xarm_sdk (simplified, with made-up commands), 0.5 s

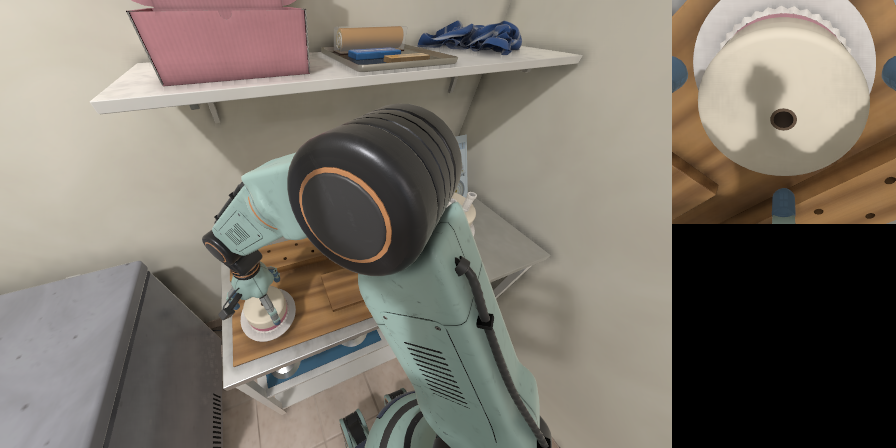R 380 265 109, -1 -1 -100, 94 34 -1, 125, tips 0 -70 147, 61 35 147, -62 35 147. Base. Head -21 45. Camera 48 181 683, 66 -25 -71, -36 -93 0
arm.set_servo_cartesian([379.7, 264.9, 109.4, -179.6, 0.3, 110.0])
arm.set_gripper_position(746)
arm.move_thumb(0.0, -69.6, 146.9)
arm.move_index(61.0, 35.2, 146.7)
arm.move_middle(-61.7, 35.3, 147.2)
base.move(0.0, 0.0, 0.0)
head.move(-20.8, 45.1)

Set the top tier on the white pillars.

arm.set_servo_cartesian([379.1, 264.2, 88.0, -179.6, 0.3, 110.0])
arm.set_gripper_position(673)
arm.move_thumb(0.0, -66.0, 147.0)
arm.move_index(53.5, 30.4, 146.7)
arm.move_middle(-56.0, 31.7, 147.1)
